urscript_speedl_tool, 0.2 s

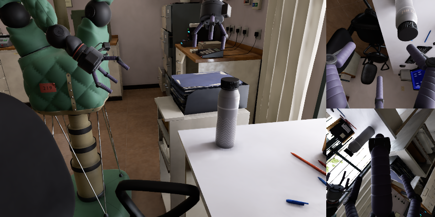R -163 233 815, 76 65 2, -65 75 6, 102. L 156 121 843, -14 89 -43, 90 30 31, 102. Camera 1244, -1 39 92, 100 3 0

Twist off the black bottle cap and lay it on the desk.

speedl(in_tool([-0.047, -0.029, 0.240, -0.15, 0.03, -1.15]), a=5) # right
rq_move(0) # right
speedl(in_tool([-0.069, 0.096, 0.071, -0.18, 0.42, 1.91]), a=5) # left
rq_move(0) # left
